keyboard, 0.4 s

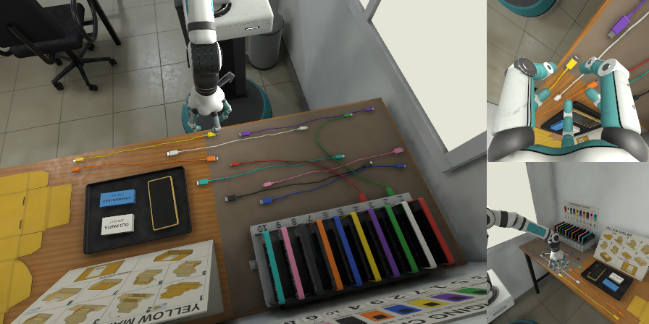R -128 680 437, -12 99 -3, -10 -4 -99, 67, tips 0 -41 147, 40 -13 147, 25 34 147, -24 34 147, -40 -13 147. Base. Camera 1599, -2 92 39, 100 2 0

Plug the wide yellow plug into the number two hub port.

> f5 w1
